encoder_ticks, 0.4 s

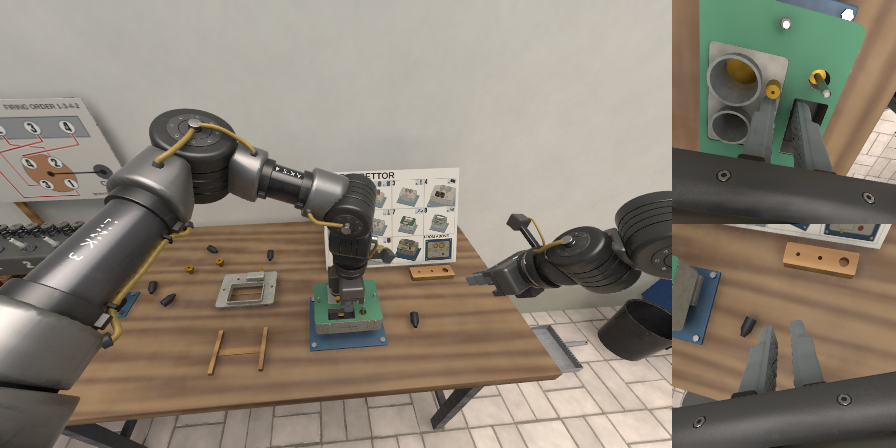R joints 110 56 -114 128 -48 -15 -59, 520 -250 1036, 46 34 -82, 59 -81 0, 14. L joints 102 2 -112 97 -67 10 -74, 482 23 952, 0 0 -100, -98 -19 0, 16. Torso joints 767. Base. Camera 135 10 1474, 77 9 -63, 12 -99 0
3299,2681,751,3504,1502,1876,1380,14,3209,2066,777,3151,1283,2157,1208,16,767,0,0,2048

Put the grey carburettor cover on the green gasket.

3299,2681,751,3505,1502,1876,1381,14,3229,2072,796,3165,1265,2169,1256,56,767,0,0,2048
